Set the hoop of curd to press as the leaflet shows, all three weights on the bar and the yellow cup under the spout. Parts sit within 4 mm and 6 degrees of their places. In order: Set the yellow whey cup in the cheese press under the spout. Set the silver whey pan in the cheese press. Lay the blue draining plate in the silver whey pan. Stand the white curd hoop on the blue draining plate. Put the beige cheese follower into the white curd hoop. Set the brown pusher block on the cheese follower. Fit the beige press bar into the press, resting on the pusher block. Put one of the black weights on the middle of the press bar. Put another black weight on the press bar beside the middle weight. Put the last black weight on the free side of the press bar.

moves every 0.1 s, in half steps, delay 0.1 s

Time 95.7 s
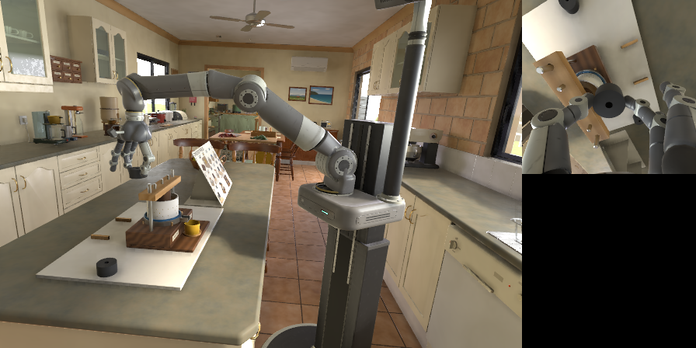C514 R394563506499600500412499548047t500464676i530594677m500534678r470597676e493491496

R583496504500474497500
R564504502501482498500e552454491
R540506500501490498500e528476492
R513504500
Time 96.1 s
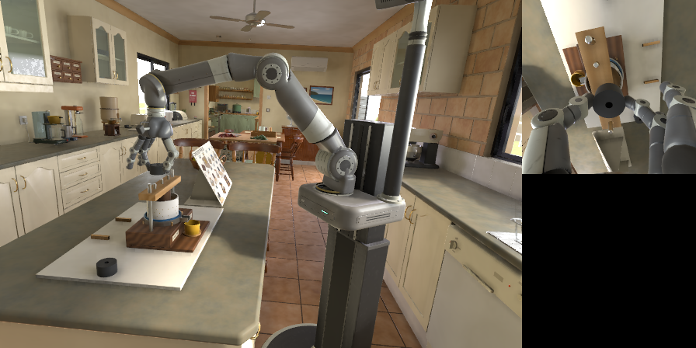C514 R411561507499600500404499529047t500464676i530594677m500534678r470597676e509475495

R500502503
hold
hold
hold
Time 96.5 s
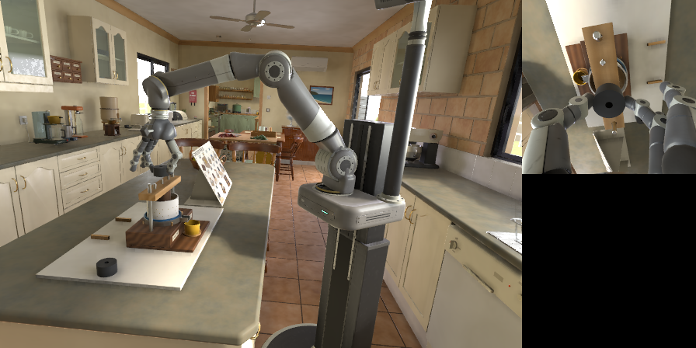C514 R413562507500600500404500528047t500464676i530594677m500534678r470597676e510474495

hold
hold
hold
R501498498
hold
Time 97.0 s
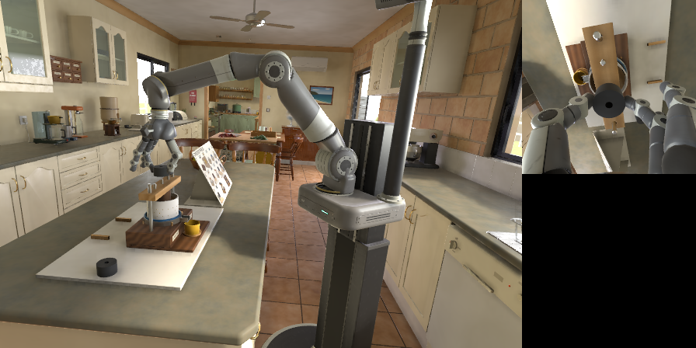C514 R413562507500600500404500528047t500464676i530594677m500534678r470597676e509474495

hold
hold
R502498501
R503502500
R503506500499500502500
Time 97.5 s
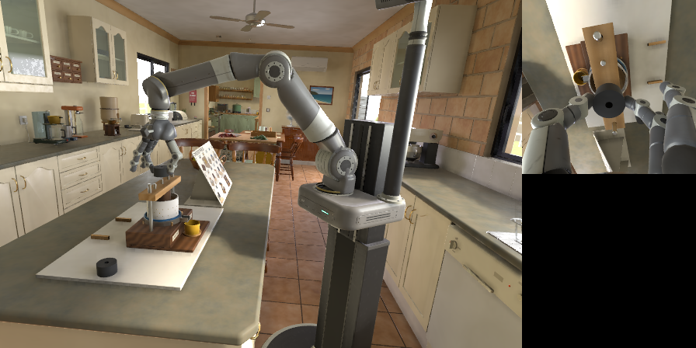C514 R413563507500600500404500528047t500464676i530594677m500534678r470597676e509474495

R503506500500500503500
R503506500
R501506498
R500506500
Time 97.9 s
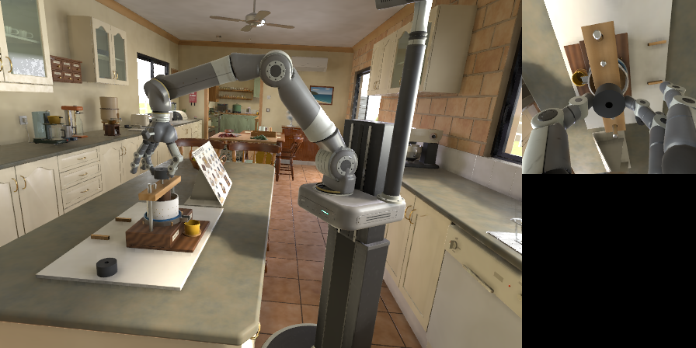C514 R413565507499600500404499528047t500464676i530594677m500534678r470597676e510474494

R500506500
R502506501
R502506501
R500506500
